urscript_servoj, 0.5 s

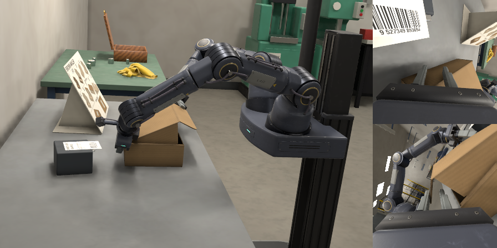R joints 49 72 43 100 25 53 -77, 431 -51 930, -6 100 -2, 55 1 -84, 24. L joints 17 68 7 55 24 58 -31, 654 158 857, 14 -70 -70, -11 -71 70, 40. Torso joints 546. Base. Camera 661 1673 1392, -14 -95 -28, -99 13 8
servoj([0.8594, 1.2548, 0.7429, 1.7389, 0.4355, 0.9317, -1.3434]) # right
rq_move(199) # right
servoj([0.2889, 1.1854, 0.1183, 0.9517, 0.4175, 1.0120, -0.5476]) # left
rq_move(163) # left
set_torso([0.546])
set_base([0.000, 0.000, 0.0000])

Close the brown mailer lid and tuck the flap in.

servoj([0.8882, 1.2295, 0.7361, 1.7274, 0.4216, 0.9804, -1.3399]) # right
servoj([0.2889, 1.1847, 0.1185, 0.9528, 0.4178, 1.0109, -0.5478]) # left
set_base([0.000, 0.000, 0.0001])
